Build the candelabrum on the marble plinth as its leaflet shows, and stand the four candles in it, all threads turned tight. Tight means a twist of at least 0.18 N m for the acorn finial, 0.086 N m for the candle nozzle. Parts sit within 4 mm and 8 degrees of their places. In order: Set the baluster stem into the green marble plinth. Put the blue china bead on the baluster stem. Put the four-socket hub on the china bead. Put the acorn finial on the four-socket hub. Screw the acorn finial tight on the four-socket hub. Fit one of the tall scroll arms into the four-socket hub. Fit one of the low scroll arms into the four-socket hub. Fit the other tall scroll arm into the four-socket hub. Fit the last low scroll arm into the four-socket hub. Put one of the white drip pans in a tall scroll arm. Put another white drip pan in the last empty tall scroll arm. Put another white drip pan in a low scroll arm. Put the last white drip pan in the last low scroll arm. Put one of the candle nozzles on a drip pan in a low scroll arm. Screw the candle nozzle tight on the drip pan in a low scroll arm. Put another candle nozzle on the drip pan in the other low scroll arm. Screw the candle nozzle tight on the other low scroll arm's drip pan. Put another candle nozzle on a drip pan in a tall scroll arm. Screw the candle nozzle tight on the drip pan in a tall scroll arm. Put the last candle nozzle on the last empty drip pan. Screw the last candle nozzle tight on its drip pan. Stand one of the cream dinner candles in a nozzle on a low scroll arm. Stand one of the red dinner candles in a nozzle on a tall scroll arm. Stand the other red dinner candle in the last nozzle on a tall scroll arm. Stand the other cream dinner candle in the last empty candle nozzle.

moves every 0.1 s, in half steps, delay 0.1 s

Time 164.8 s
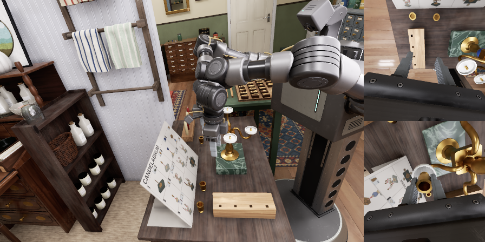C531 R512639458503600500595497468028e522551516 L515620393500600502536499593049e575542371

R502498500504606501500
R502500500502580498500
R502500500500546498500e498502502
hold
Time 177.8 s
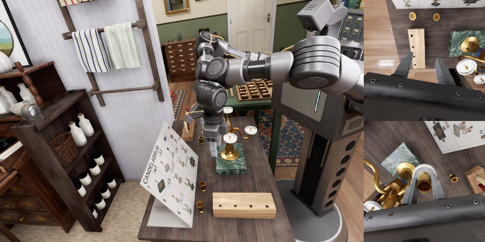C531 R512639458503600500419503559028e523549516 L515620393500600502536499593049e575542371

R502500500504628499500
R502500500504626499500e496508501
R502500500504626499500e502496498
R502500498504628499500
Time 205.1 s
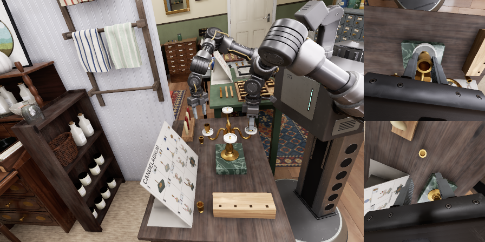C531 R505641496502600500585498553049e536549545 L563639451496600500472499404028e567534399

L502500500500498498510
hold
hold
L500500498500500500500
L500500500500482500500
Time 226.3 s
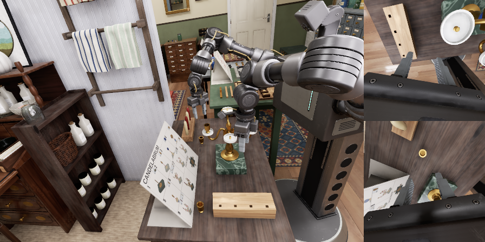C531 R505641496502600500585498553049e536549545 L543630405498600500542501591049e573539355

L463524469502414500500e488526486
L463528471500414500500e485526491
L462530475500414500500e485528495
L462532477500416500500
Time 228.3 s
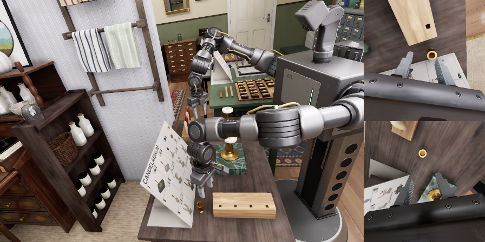C531 R505641496502600500585498553049e536549545 L501666386500600500439500421049e553578361

L461546489500428500500
L473546493500446500500
L485544495498470502500
L494536497
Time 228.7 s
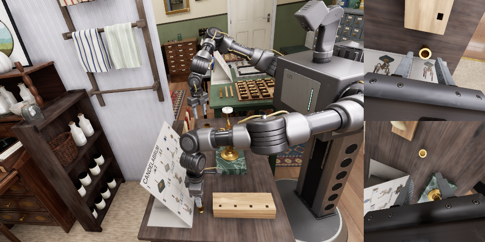C531 R505641496502600500585498553049e536549545 L493677384501600501487501401049e550589368

hold
hold
hold
hold
L500510500502500500500
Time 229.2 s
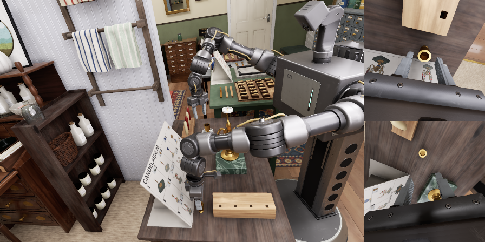C531 R505641496502600500585498553049e536549545 L493680383500600500488500401049e549592369

L500522500
L500536500
L500540500
L500536500
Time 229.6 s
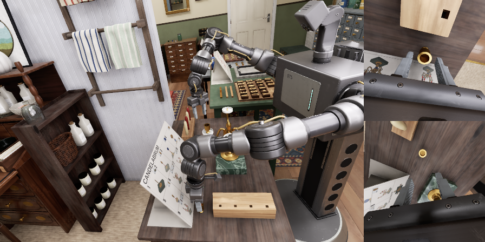C531 R505641496502600500585498553049e536549545 L493684383500600501488501401049e549595369

L500528500500500500468
L500516500
hold
hold
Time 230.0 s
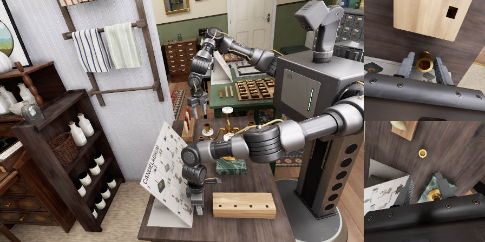C531 R505641496502600500585498553049e536549545 L493690383500600500488501401036e549599371

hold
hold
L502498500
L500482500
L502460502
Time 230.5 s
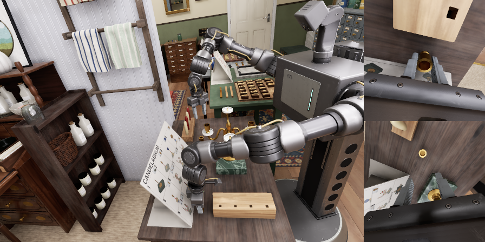C531 R505641496502600500585498553049e536549545 L493690384500600500488500401028e549599371

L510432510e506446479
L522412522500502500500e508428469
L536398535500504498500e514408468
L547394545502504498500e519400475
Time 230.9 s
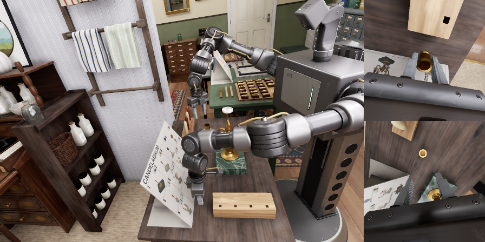C531 R505641496502600500585498553049e535549545 L495676386500600500488500401029e550590367

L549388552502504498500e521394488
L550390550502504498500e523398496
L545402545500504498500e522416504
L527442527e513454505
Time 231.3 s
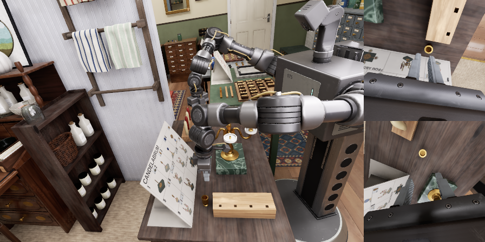C531 R505641496502600500585498553049e536549545 L505654396500600501485501401017e554570363

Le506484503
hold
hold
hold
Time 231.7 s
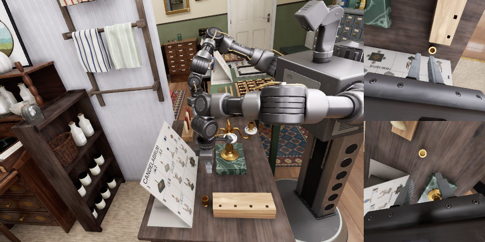C531 R505641496502600500585498553049e536549545 L507649399500600501484501401017e556564364

hold
hold
L495514495500500500532
L490530488500498500500
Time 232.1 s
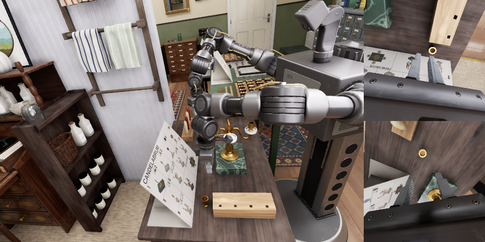C531 R505641496502600500585498553049e536549545 L507650399500600501484501401017e556564364

L481554480
L474568475498496500500
L471584472498496500500
L469588472498496502500
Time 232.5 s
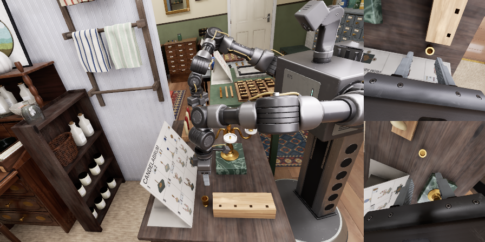C531 R505641496502600500585498553049e536549545 L503661395501600501486501401049e553570364

L476582475500496502500
L485568483
L493550493
L498536498e497516508
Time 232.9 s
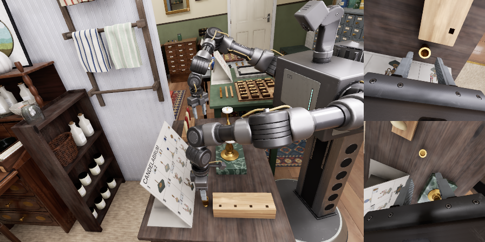C531 R505641496502600500585498553049e536549545 L499676390500600500488501401049e551582366

L500520500e499504506
Le500500502
hold
hold
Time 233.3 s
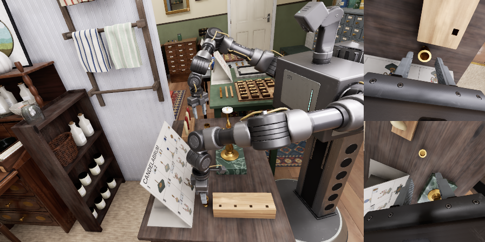C531 R505641496502600500585498553049e536550545 L498680390500600500488500401049e550585367

hold
hold
L500510500498498500500
L500522500
L500536500
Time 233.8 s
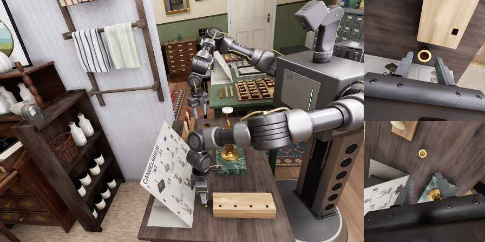C531 R505641496502600500585498553049e536549545 L498680390500600500488500401049e550585367

L498540500
L500538500
L500530500500500500468
L500518500
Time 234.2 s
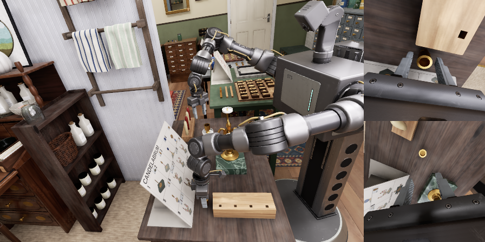C531 R505641496502600500585498553049e536549545 L498688390500600500489500401049e549591369

hold
hold
hold
hold
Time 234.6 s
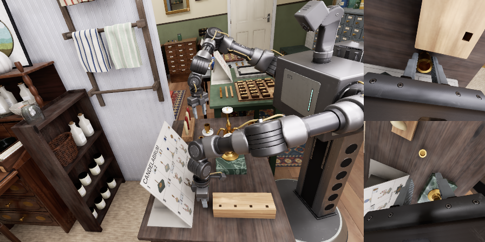C531 R505641496502600500585498553049e536549545 L498690390500600500489500401028e549593369

L500494500
L500478500
L502454502
L510426510500502500500
L519402520
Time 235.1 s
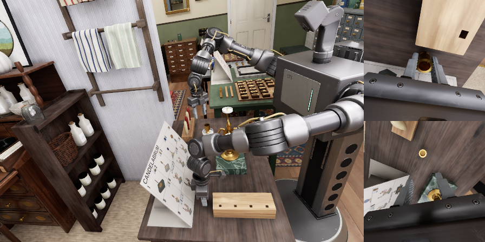C531 R505641496502600500585498553049e536549545 L498686390500600500489500401028e549590368

L527384527502504500500e515414483
L535376533502504498500e521406488
L538370538502506498500
L538372538500506498500
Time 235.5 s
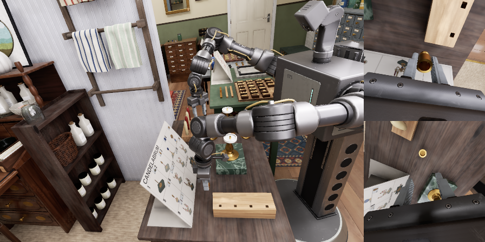C531 R505641496502600500585498553049e536549545 L503665395499600500487500401028e553574365

L539372542500506498500e531404510
L543374545502504498500e535398519
L550378550502504498500e544392524
L556386557502506498500e544408524
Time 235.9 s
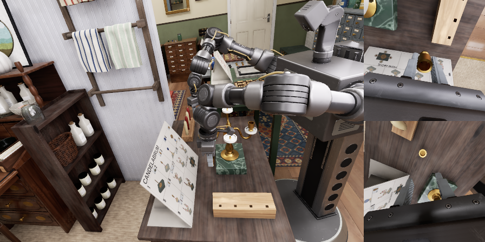C531 R505641496502600500585498553049e536549545 L509643402500600501483501401028e558555366

L565404567e536428523
L572424574502506498500e529448522
L568454570e519466520
L556480557
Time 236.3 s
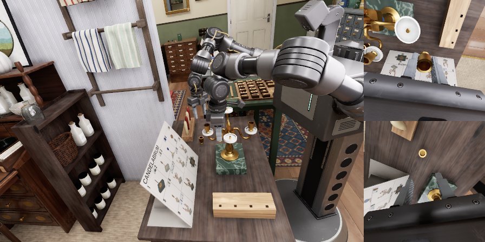C531 R505641496502600500585498553049e536549545 L523620416500600502480502402028e566539370

L534510535500502498500
L516528515
L503524505
L500510500
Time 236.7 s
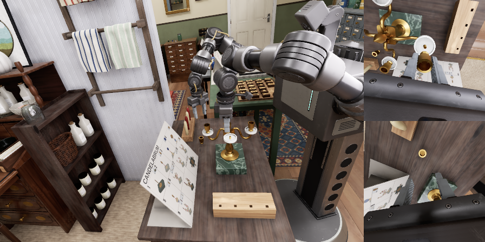C531 R505641496502600500585498553049e536549545 L531620424501600502478502403028e566539372

hold
hold
hold
L502500500
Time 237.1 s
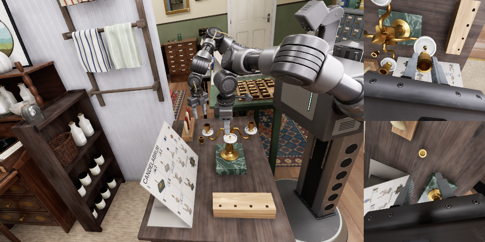C531 R505641496502600500585498553049e536549545 L531621424501600502478502403028e566539372

L504502499
L509504498
L511504496502500500500
L511504498
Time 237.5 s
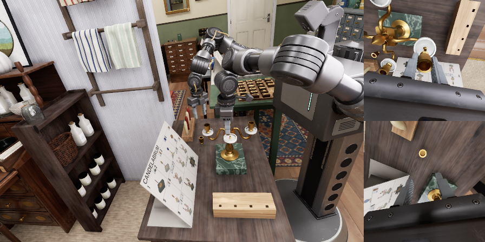C531 R505641496502600500585498553049e536549545 L532621424501600502478502403028e566540371

L509506498
L506508499
L502510500
L502510502
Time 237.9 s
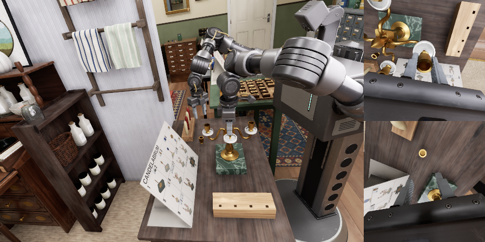C531 R505641496502600500585498553049e536549545 L533623423501600503478503403028e566541369

L500512500
L500512500
L500512500
L502510500
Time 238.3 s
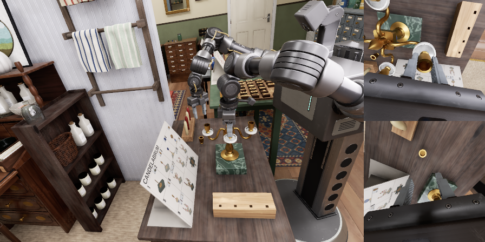C531 R505641496502600500585498553049e536549545 L533625424501600503478503403028e565542369

L502510500
L500508500
hold
L500498500
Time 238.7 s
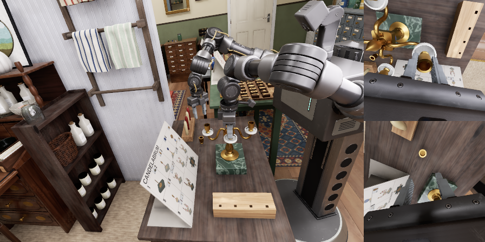C531 R505641496502600500585498553049e536549545 L533627423501600503478503403028e564543369

hold
hold
hold
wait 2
L500500502500532502500
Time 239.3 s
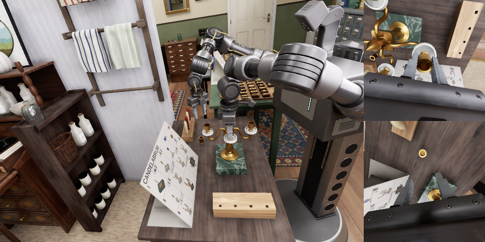C531 R505641496502600500585498553049e536549545 L533627423501600503478503403028e564543369

L500500502500566502500
L502500500501596504500
L502500500501614504500e511480506
L500500500501624504500
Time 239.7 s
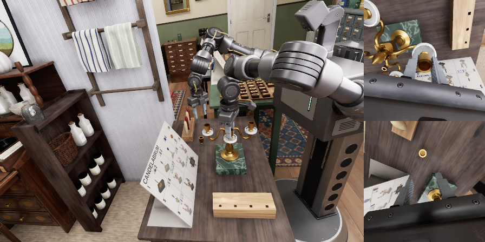C531 R505641496502600500585498553049e536549545 L533627424500600503443503418028e565542370

L500500500501626504500
L500500500502626502500e512480510
L500500500502626502500
L500498500501626504500
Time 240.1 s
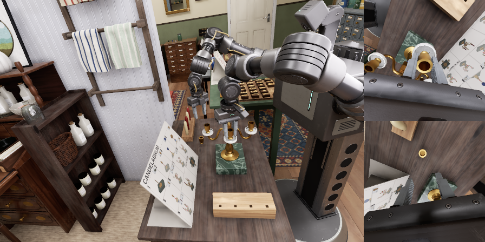C531 R505641496502600500585498553049e536549545 L533627424500600503401500489028e567538371

L502498500501624504500
L500500500501624504500e514478515
L500500500502626502500
L500500500501626504500
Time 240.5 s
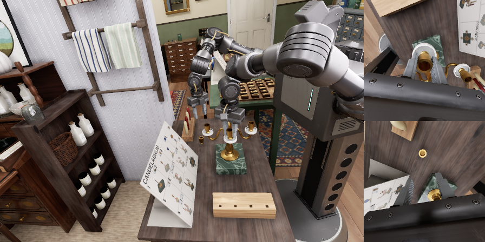C531 R505641496502600500585498553049e536549545 L533627424500600503427498568028e569534374

L500500500501626504500
L500500500501626504500e515480519
L500500500499626504500
L502500500499626504500
